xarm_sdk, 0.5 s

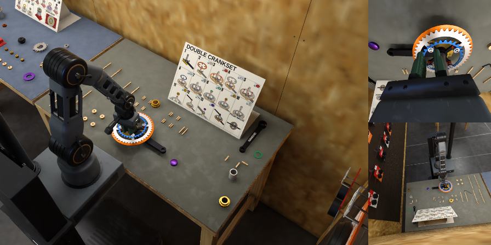R 321 -12 118, 1 -1 -100, -16 99 -1, 20. Base. Camera -278 -723 1273, 51 36 -78, 58 -82 0
arm.set_servo_cartesian([321.5, -11.9, 118.3, -179.6, 0.3, -171.0])
arm.set_gripper_position(180)
base.move(0.0, 0.0, 0.0)

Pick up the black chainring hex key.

arm.set_servo_cartesian([343.8, 29.5, 192.9, -179.8, -0.1, -142.6])
arm.set_gripper_position(159)
base.move(-0.2, 0.0, 0.0)
